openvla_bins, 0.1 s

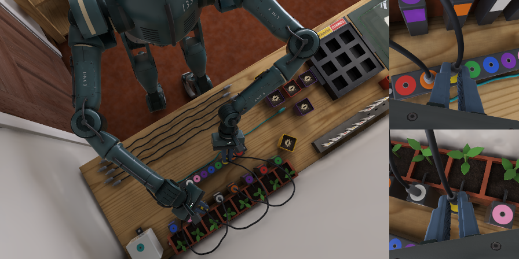R 30 279 896, 52 46 72, -54 83 -14, 11. L 122 111 969, 4 75 66, -99 11 -6, 11. Base. Camera 1040, 2 -15 -99

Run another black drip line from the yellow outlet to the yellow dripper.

128 128 131 128 128 128 0 128 129 131 128 128 128 0 128 128 128
